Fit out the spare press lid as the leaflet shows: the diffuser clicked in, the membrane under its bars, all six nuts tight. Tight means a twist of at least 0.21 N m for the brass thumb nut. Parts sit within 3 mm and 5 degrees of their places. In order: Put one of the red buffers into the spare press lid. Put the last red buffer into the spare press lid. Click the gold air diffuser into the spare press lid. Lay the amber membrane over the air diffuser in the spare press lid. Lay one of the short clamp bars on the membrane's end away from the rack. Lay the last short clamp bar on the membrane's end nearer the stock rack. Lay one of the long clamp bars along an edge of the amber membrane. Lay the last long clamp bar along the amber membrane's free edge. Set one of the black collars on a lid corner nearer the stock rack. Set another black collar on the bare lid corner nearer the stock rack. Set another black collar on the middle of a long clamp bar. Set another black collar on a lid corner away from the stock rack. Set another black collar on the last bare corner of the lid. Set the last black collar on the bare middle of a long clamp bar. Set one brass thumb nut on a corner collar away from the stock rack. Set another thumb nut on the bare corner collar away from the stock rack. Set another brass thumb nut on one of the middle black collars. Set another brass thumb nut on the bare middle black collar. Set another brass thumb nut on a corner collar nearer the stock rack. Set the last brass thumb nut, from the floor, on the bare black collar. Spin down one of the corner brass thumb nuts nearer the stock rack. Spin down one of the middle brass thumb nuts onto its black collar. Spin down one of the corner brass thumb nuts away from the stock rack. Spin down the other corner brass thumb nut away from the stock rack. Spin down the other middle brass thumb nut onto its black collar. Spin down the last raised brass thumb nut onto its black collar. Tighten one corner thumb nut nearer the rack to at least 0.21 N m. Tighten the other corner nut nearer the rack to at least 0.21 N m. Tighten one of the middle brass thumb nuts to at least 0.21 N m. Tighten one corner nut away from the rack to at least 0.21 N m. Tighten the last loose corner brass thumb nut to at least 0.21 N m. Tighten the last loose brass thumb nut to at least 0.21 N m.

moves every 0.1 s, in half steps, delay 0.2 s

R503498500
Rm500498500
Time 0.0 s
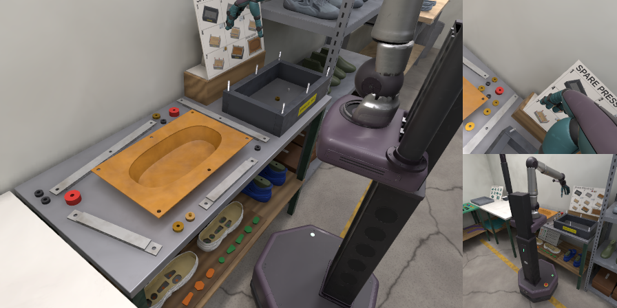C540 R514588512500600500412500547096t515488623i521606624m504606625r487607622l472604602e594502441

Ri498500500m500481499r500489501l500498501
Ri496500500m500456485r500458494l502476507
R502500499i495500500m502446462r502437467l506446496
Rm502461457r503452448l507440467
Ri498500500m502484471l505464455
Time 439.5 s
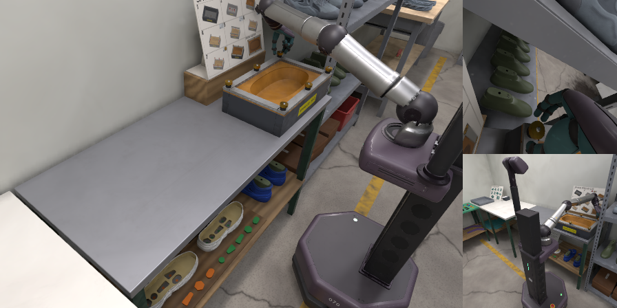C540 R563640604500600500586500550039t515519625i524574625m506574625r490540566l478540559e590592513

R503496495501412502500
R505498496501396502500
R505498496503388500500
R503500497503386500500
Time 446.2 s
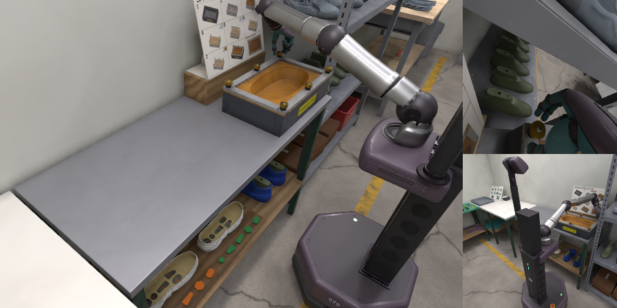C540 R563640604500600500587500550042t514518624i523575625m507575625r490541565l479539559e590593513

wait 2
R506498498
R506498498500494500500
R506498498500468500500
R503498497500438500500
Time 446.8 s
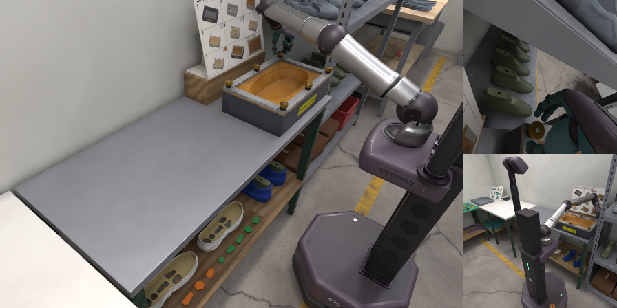C540 R564640604500600500587500550039t515520624i523574625m506575625r490541566l479539559e590592513

R503498495500414500500
R505498496500398500500
R503500497501388502500
R503498497503384500500
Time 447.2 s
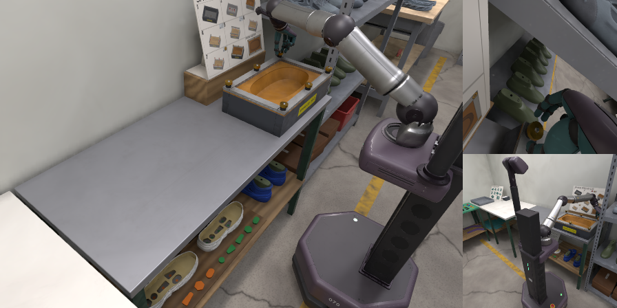C540 R564640603500600499562501578039t515520624i523574625m506575625r490541566l479539559e590582503

R502498496503384500500
R503498497503384500500
R502496499501406502500
R503494500503442503500
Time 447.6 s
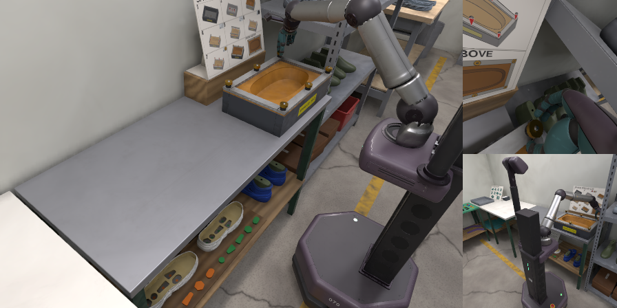C540 R564640603501600499497501600039t515520624i523574625m506575625r490541566l479539559e602565498

hold
hold
hold
hold
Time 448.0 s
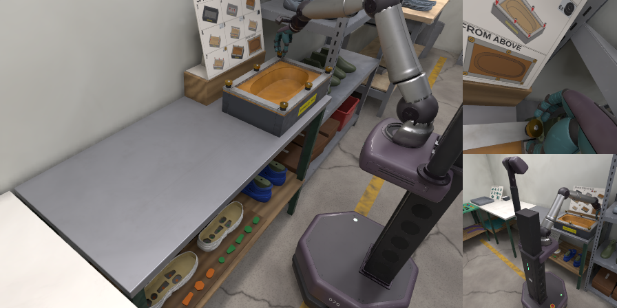C540 R564640603500600500464500593039t515520624i523574625m506575625r490541566l479539559e615558504

R497502500
R496504501t500504500i500496500m500496500
R496504501500502500500
R500500500500506500500t500504500i500496500m500496500
R502500499500508500500t500504500i500496500m500496500
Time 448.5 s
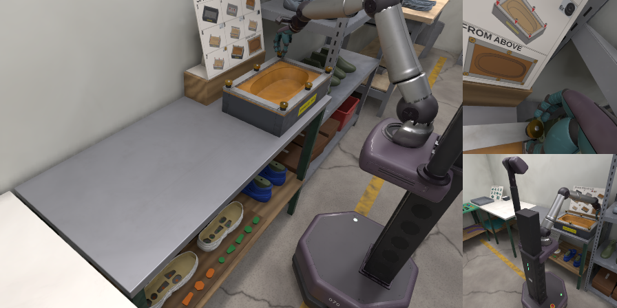C540 R564640603500600500464500593037t515521624i523573625m506573625r490541566l479539559e615558504

R502498499500508500500i500496500m500496500
R502500499500508500500t500504500i500496500m500496500
R502498499500506500500t500499500i500496500m500496500
R502498499500506500500i500495500m500496500
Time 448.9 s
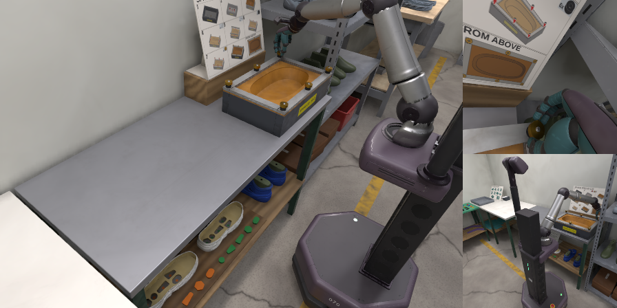C540 R564640603500600500468500595027t515525624i523567625m506568625r490541566l479539559e614559504

R503498500500510500500i500495500m500501500
R502500499500526500500t501508499i500497499m500497499
R502500499500544500500t502520495i499492497m500492497r500500498l500501498
R502500499502556499500t502520495i498492497m500491497r500500497l501500497
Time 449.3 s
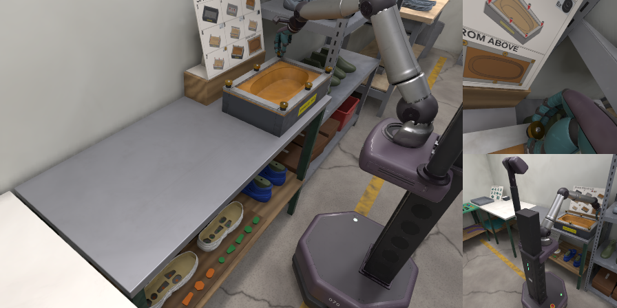C540 R563640603500600500472500596025t515524624i524563626m506565625r490541566l479539559e612559503

R502498499502562499500t503521494i498490497m499489496r500500497l501501497
R503498500502562499500t505525492i498489496m499487495r500500497l501501498
R503498500500564500500t508528489i497487495m499485493r500500497l500500498
R503498500500564500500t511531487i497486494m500483492r500500497l500500498
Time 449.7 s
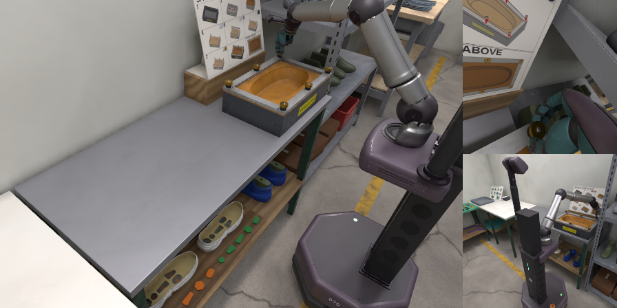C540 R563641603500600500501500600021t511528624i524562625m506565625r490541563l479539557e602564498

R506498500500562500500t514534485i496484493m500481491r500500497l500500498
R504498499500550500500t516536484i496483493m499480491r500501497l500501498
R500498500500536500500t517536484l500501498
R500498500500526500500t519536484r500501498l500501498
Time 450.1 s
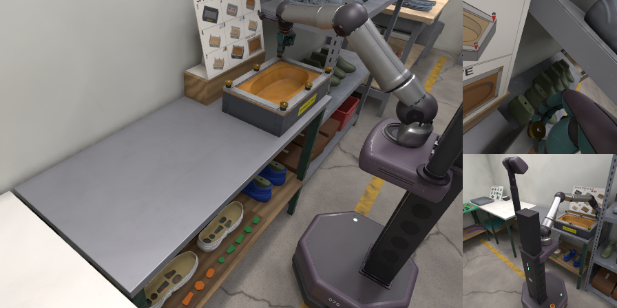C540 R563641603500600500539500592018t507529623i524561625m507564625r490541559l479540554e593573498

R502498499500522500500
R502498499500522500500t522536483m499481491r500501499l500501499
R502498499500522500500
R500498500498522501500
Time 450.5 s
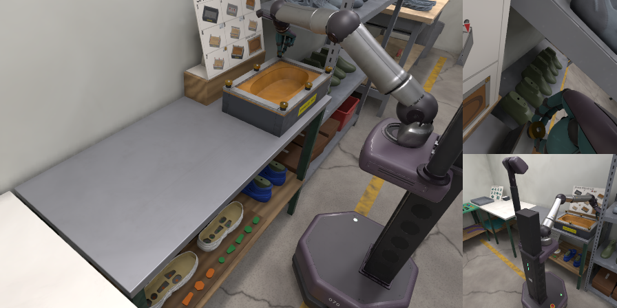C540 R564641604500600501555499584017t505530623i524560624m506564625r490542557l478541551e591577500

R500498500498522501500t524536482i496482492r499501499
R498498501500522500500
R497498500500522500500
R497498500500524500500i496479491m500484492
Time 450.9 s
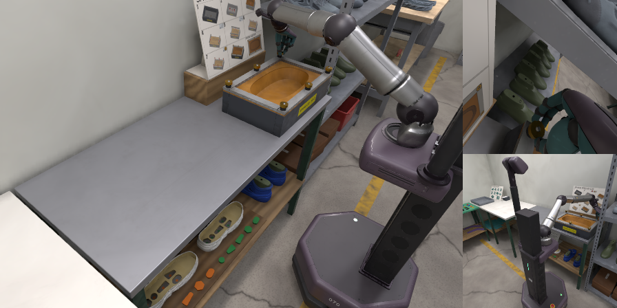C540 R564641603500600500565500576016t505531622i524562625m505562624r490543556l478542551e589581502

R498498501498522501500
R498498501498516501500
R502498499500500500500
hold
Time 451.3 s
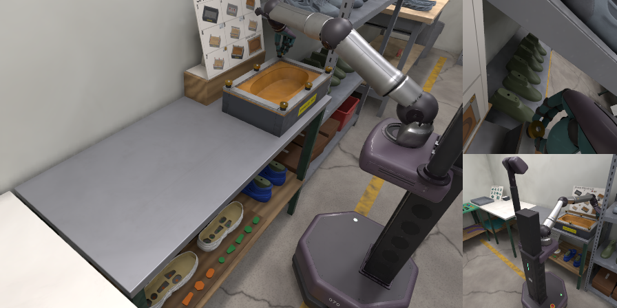C540 R564641603501600500574499567016t505531622i523563625m504562624r490543556l478542551e589585505

R502498499
hold
hold
Rt520534486i497479492m501487494
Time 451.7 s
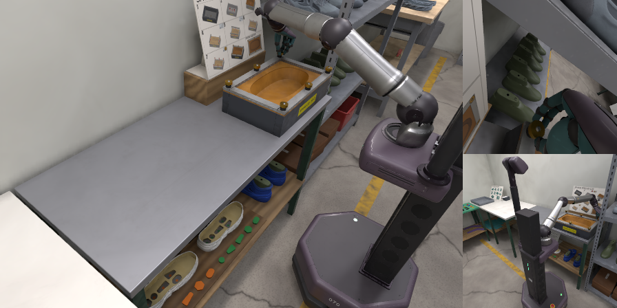C540 R564641603501600501574499568016t505531622i523563625m504561624r490543556l478542551e589584504

R500496500t511515496i499490497m501494497
Rt500499500i500501500m500501500
R500494500t500497500i499503500m500502500
Rt501496500i499505500m499503500
R502494499t505489501i500510500m500510500r500499502l500499501
Rt509489501i500510500m501512500r500498506l501498505
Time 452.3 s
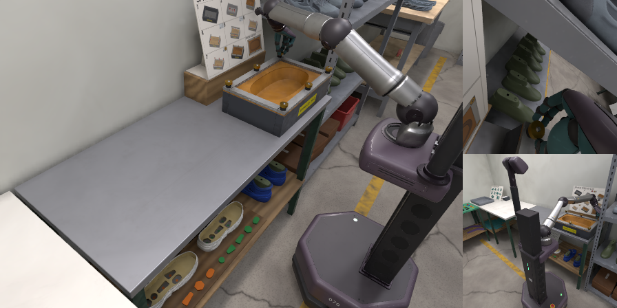C540 R564640603501600501574499567022t503528622i523566625m504564625r490543556l478542551e589585505

Rt508494501i500505500m502507500r500499504l500499503
Rt505500501m502501501l501499505
Rt503502501r501498504l501499504
hold
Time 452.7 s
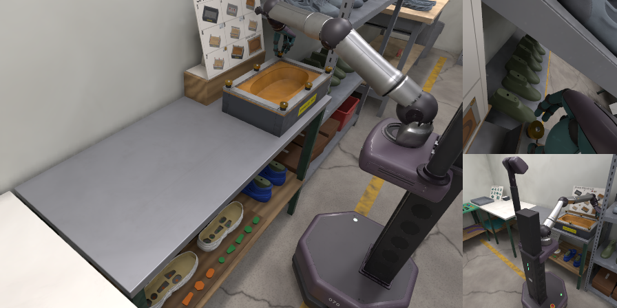C540 R564640603501600501574499567042t513518623i523575625m505575625r490541560l478540555e589585505

R504496499500498500500r500499504l500499502
R509480495500494500500t501505499i500498500m500498499l500500501
R515462490500486500500t501500500i501500500m500499500l500500501
R527464479500476500500t501504500i500498500m500497500r500501500
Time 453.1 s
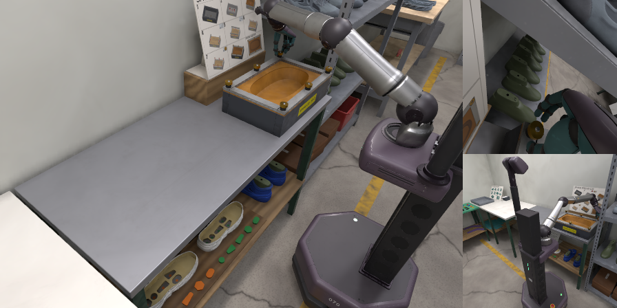C540 R564640603501600500574499568039t515520624i523574625m506574626r490539565l479539559e589584505

R539478472500464500500t500499500i500499500m501500500r500501501
R547490465500458500500t500499500
R548496464500456500500
R548496464500454500500m500501500
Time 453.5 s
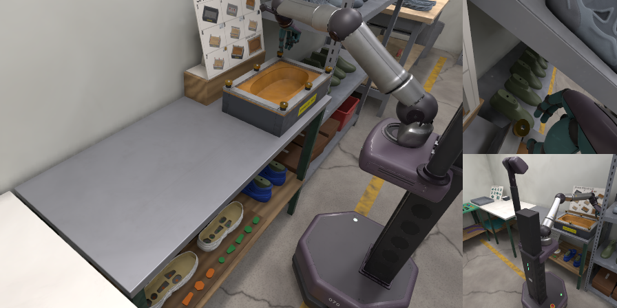C540 R569635600501600500562499579035t515522624i524572625m506572625r490540566l479539560e591575498

R548498464500454500500
R548496464500454500500
R548496464500456500500
R550496466500456500500
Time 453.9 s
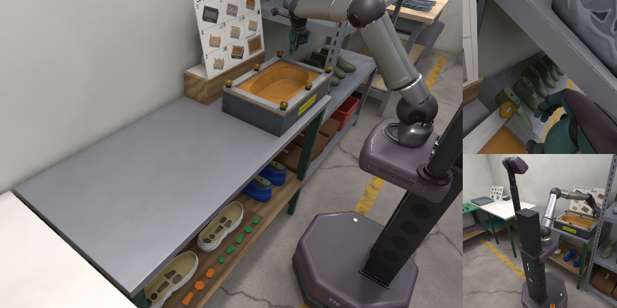C540 R577634594500600500538500593037t515521624i524572625m507573625r490541566l479539560e600562488

R547496465500456500500
R548496467500454500500
R550496466498454501500
R550496466498454501500
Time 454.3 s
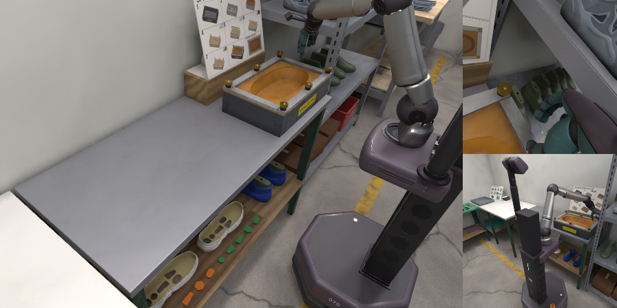C540 R585634588501600500511499599037t515521624i524572625m507573625r490541566l479539560e612551482

R548494464500456503500
R547494465501456502500
R547494465500456500500
R548496467500454500500
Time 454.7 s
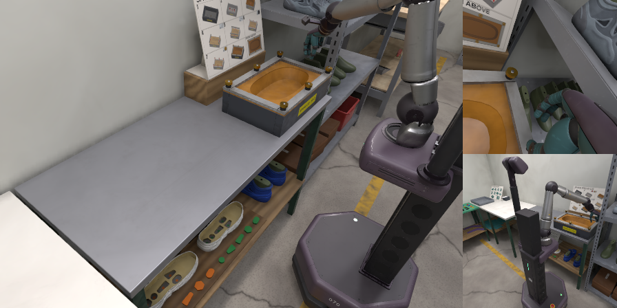C540 R593633581500600500483500599037t515521624i524572625m507573625r490541566l479539560e628544481

R550496466500454500500
R550496466500454500500
R548498464500454500500
R545504467500454500500
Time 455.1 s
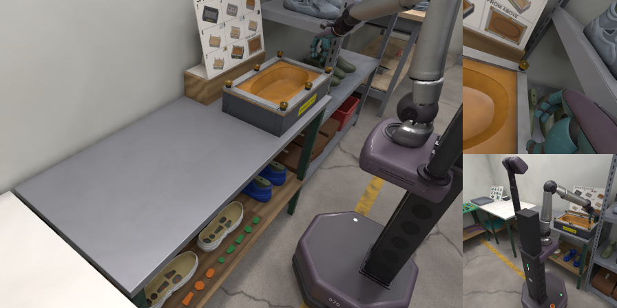C540 R602633575500600500457500590037t515521624i524572625m507573625r490541566l479539560e642540479

R542510469500456500500
R536516475500460500500
R527518479500468500500
R517512489500480500500
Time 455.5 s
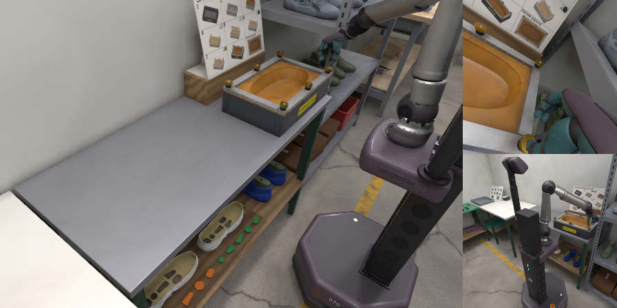C540 R609634570500600500434500575037t515521624i524572625m507573625r490541566l479539560e649539477

hold
hold
R502500499
hold
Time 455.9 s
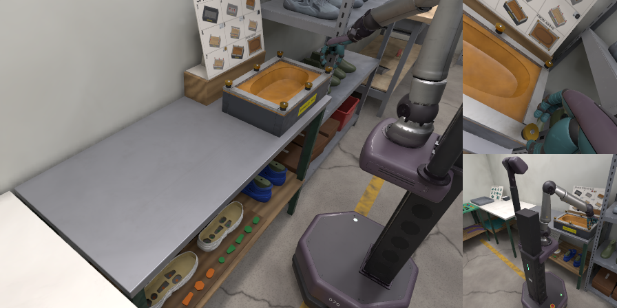C540 R612636568500600500426500567037t515521624i524572625m507573625r490541566l479539560e650539478

R502500499
R502504499
R503508497
R504516499
R503522500
R502522499
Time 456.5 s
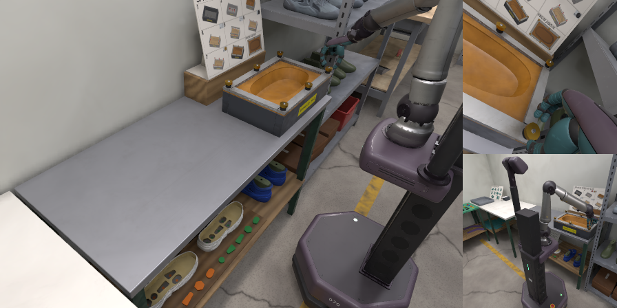C540 R612637568500600500426500567037t515521624i524572625m507573625r490541566l479539560e650539478

R500516500t500504500i500496500m500495500
R502508499500502500500
R502504499500504500500t500504500i500496500m500495500
R502500499500506500500t500503500i500496500m500495500
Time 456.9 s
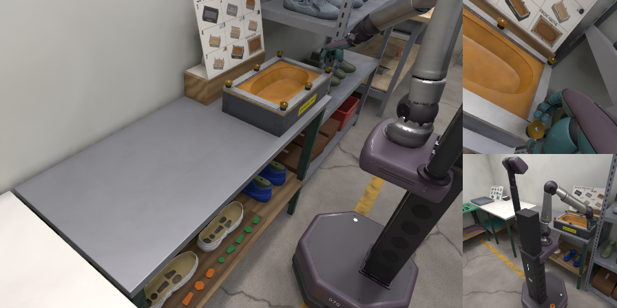C540 R612640568500600500426500567032t515523624i524570625m507570625r490541566l479539560e650539480

R502498499500506500500t500503500i500496500m500495500
R502498499500508500500t500503500i500495500m500495500
R502500499500508500500t500499500i500495500m499500500
R502500499500508500500t500507498i500497499m499496498r500500499
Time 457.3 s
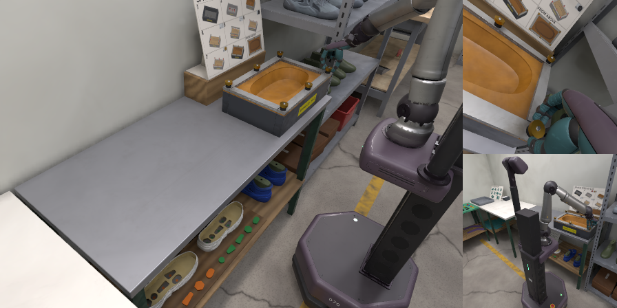C540 R612641568500600500428500570025t515526624i524566625m507565626r490541566l479539560e649539480

R502500499500510500500t502522493i498491497m499489495r500500497l500500498
R502500499500526500500t503529490i498488495m500485494l501500497
R502498499500544500500t503527491r500500497
R502498499500554500500i498488496r500500497l501501497
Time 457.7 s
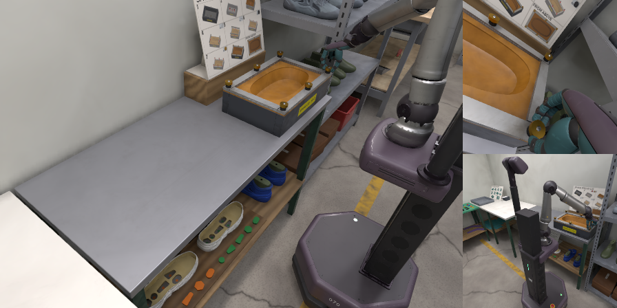C540 R612641568500600500432500574021t515528624i523563625m506564625r490541564l478539558e649539479

R502498499500556500500m499485494r500500497
R500498500500556500500t503529489i498486496m499483493r500500497l500500498
R500500500500556500500t503532486i498484494m499481491r500500497l500500498
R500500500500556500500t504533486i497484494l500500498
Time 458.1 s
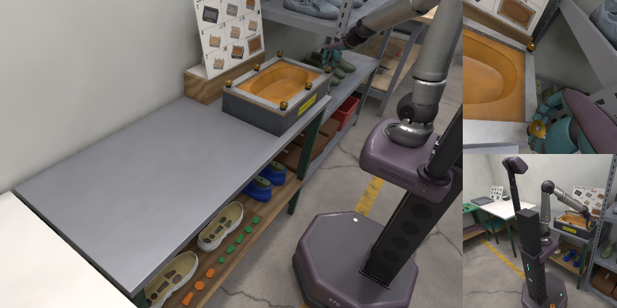C540 R612641568500600499459501591020t516529624i524564625m507565625r490541561l479540555e648539475

R499500498500558500500t505536483i497482493m498479490r500501497l500501498
R500498500500562500500i497483493l500501498
R500498500502564499500t505536483
R500498500502564499500r499501499l500501499
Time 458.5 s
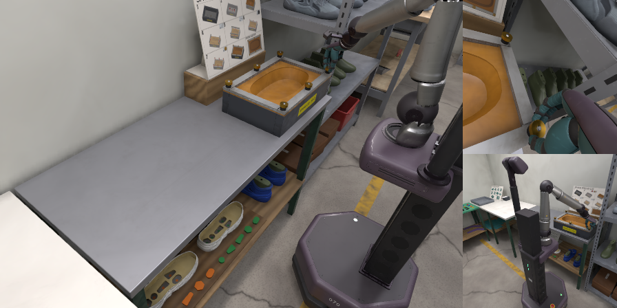C540 R612641568500600499492501600019t515529624i524562625m508565625r490541557l479540552e643539472

R500498500502564499500e434514493
R500498500500564500500
R500498500500564500500
R500498500500564500500
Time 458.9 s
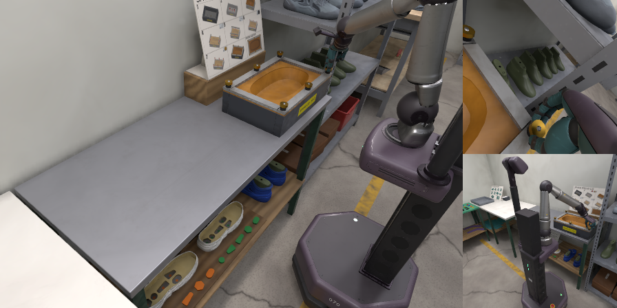C540 R612641568500600500530500595019t515529624i524562625m508565625r490542556l478542551e634541471

R500498500500564500500
R500498500498564501500
R500498500498564501500t507536483r500501499
R500498500498554501500
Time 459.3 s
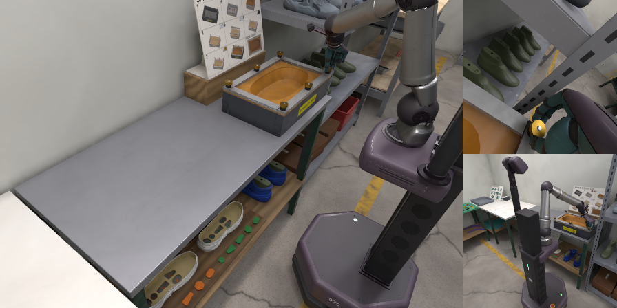C540 R612641568500600500564500577019t514529624i524562625m508565625r490542556l478542551e622544471

R499498498500534500500
Rt509536483m497478489
R500498497
hold
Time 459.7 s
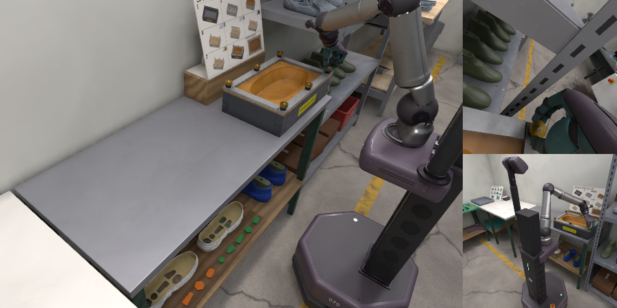C540 R612641568500600501583500556019t512530624i524562625m508566626r490543556l478542551e613549474

hold
R501498502498500501500t505520493i498489497m502489495
R501496502t500502500i499498500m501500500
Rt500498500i500501500m500503500
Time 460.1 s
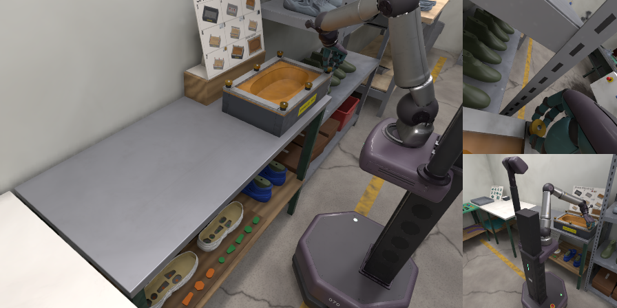C540 R612641568500600500583500555018t514530623i525563625m502563625r490543556l478542551e612549474

R500494500t500496500i500503500m500504500
Rt500491500i500509500m500509500r500499502l500499501
Rt501491500i499510500m501510500r500499504l500499504
R504498499t501494500i499506500m503506500r500498507l500499503
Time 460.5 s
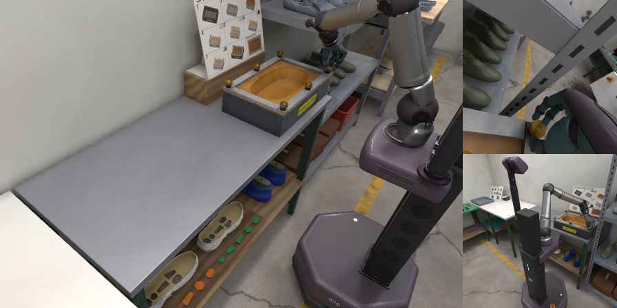C540 R612640568500600500583500555026t514527624i525566625m502568625r490543556l478542551e613549474

Rt501498501m503501500l501499505
Rm502498500r500500504
Rt500501500m501498500r500500502l500500503
Rm501499500r500500502l500500502
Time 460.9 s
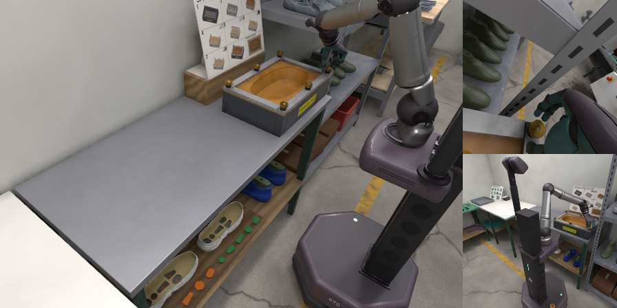C540 R612640568500600500583500555041t515519624i524574625m505575625r490540563l478540556e613549474

Rr500500502
R503498500
R506498500500494500500r500500501
R506498500500460500500l501499501
R504500499500422500500
R505500496500396500500
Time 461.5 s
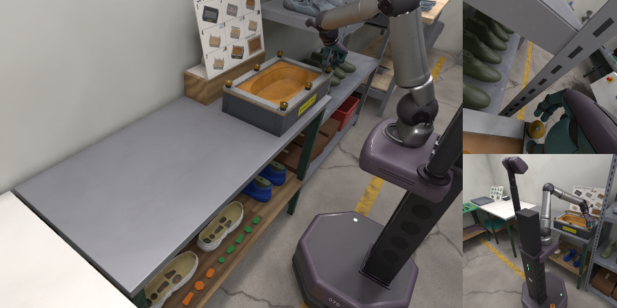C540 R612640568500600500583500556039t515520624i524574625m506574625r490541566l478540559e613549474

R503500497501388502500
R502498499501396502500
R502498499501408502500
R502498499501418502500
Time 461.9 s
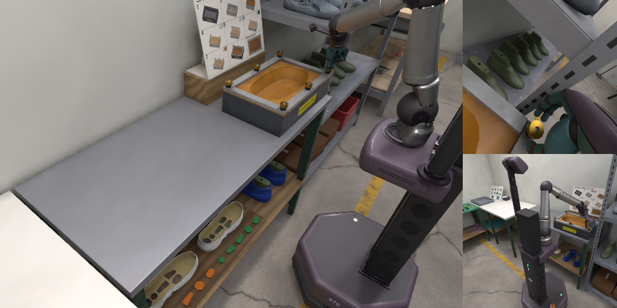C540 R612640568500600499542501591039t515520624i524574625m506574625r490540566l479539560e629542471

R503498500501428502500
R504498499501438502500
R504498502501442502500
R503498500503446500500
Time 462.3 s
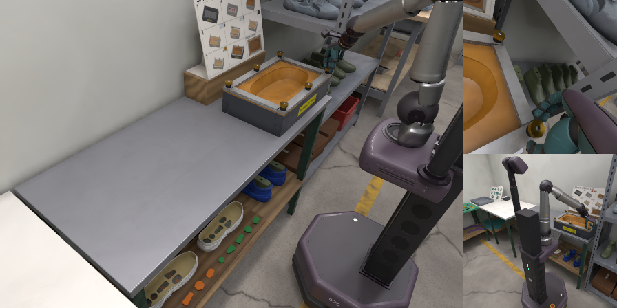C540 R612640567500600499491501600039t515520624i524574625m506574625r490540566l479539560e642539472

R503496500503460500500
R502496499501478502500
hold
hold
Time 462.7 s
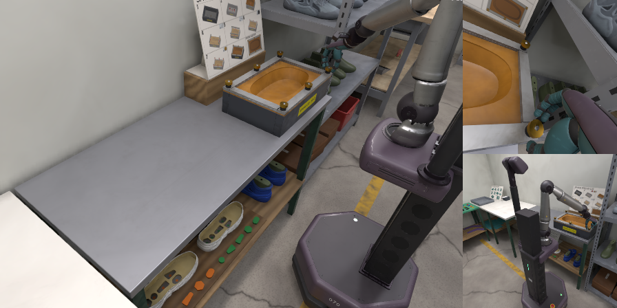C540 R613640568500600500460500592039t515520624i524574625m506574625r490540566l479539560e648539474

hold
R498504501500500500500
R497506503t500504500i500495500m500495500
R497506503500502500500
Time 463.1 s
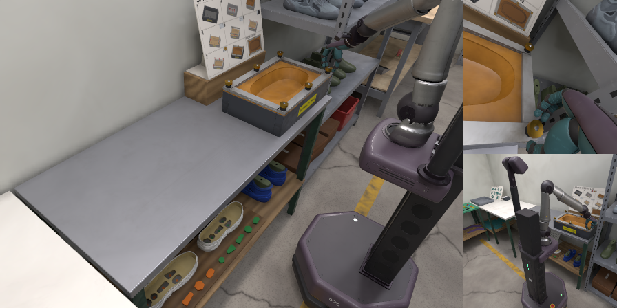C540 R613640568499600500456500590039t515520624i524574625m506574625r490540566l479539560e648539474

R500502500500504500500t500504500i500495500m500495500
R502500499500506500500t500503500i500495500m500495500
R502498499500508500500t500503500i500495500m500495500
R502500499500508500500t500504500i500495500m500495500
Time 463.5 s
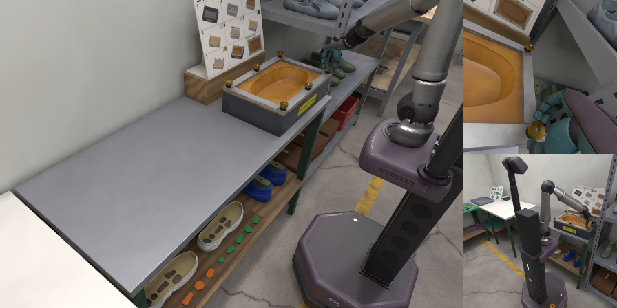C540 R612641568500600500457500590030t515524624i524569625m506569625r490540566l479539560e647539475

R500500500500508500500t500499500i500495500m500495500
R502500499500508500500t501500500i500499500m500499500
R502500499500510500500t502516496i499493498m500493497r500500499l500500499
R502500499500524500500t504531489i498487495m499487493r500500497l500500497
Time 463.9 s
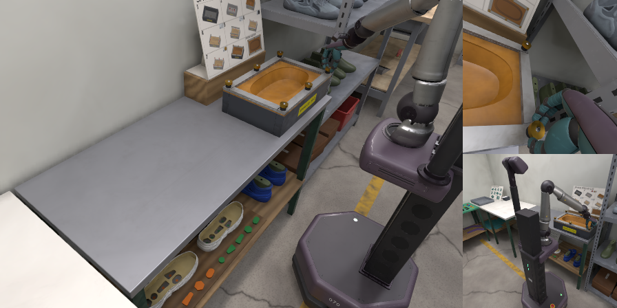C540 R612641568499600500462500592024t514525624i524564626m506564626r490540566l479539560e647539475

R502500499500538500500t505540482i497481492m499482490l501500497
R499500498500552500500t505538483m499482491r500500497l501501497
R500498500500558500500t507538483i496481492r500500497l501501497
R498498501500562497500m498481491
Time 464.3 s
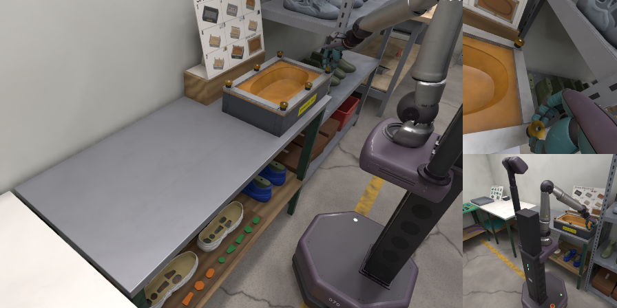C540 R612641568499600499474501597020t513528623i525562625m506562624r490540564l479539557e645539473

R501498502502564499500t511537484r500500497l500500498
R501498502502566499500
R501498502500566500500t512538483r500501497l500500498
R501498502500566500500
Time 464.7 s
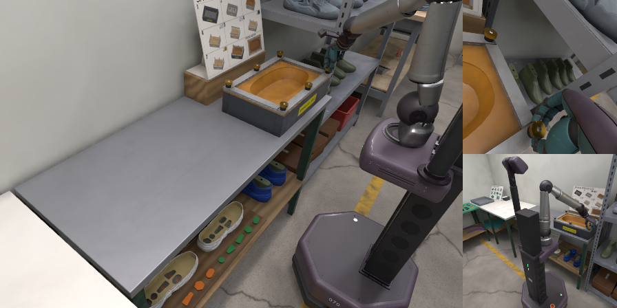C540 R612641568500600499510501600019t510528623i524562625m503562625r490540560l479540554e637540471

R501498502500564500500
R500498500500554500500t513538483i497481493r500501498l500501499
R500498500500540500500
R500498500500530500500
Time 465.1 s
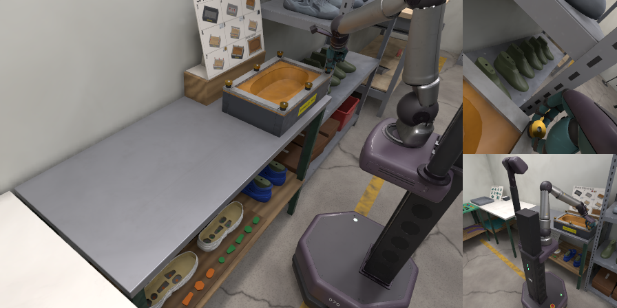C540 R612641568499600500547500588018t509528623i524562625m503562624r490541558l479540552e625543470

R500498500500524500500t516538483i496482492r499501499l500501499
R500498500498522501500
R500498500498522501500
R500498500498518501500
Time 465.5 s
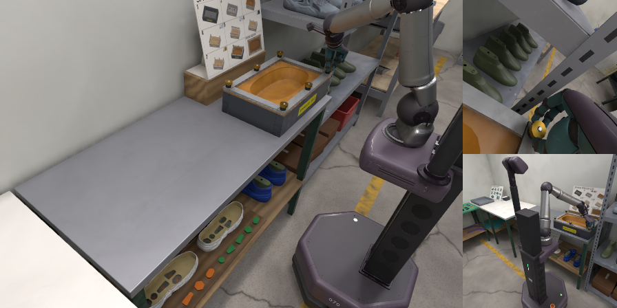C540 R612641568500600500565500576018t508529623i525561625m503562625r490542556l478541551e618546471

Rt517538482i496481492r500501500
hold
Rt518539482
hold
